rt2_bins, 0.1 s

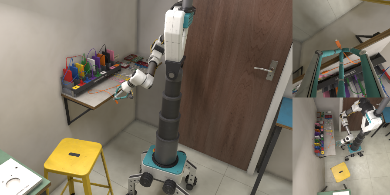R 410 -30 803, 63 -12 -77, 75 35 56, 0, tips 0 -5 200, 7 4 201, -4 3 200. Base. Camera -278 1327 1737, 27 -81 -52, -94 -34 4

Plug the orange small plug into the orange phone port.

0 128 128 128 128 128 128 233 128 126 128 130 129 128 126 129 128 128 128 128
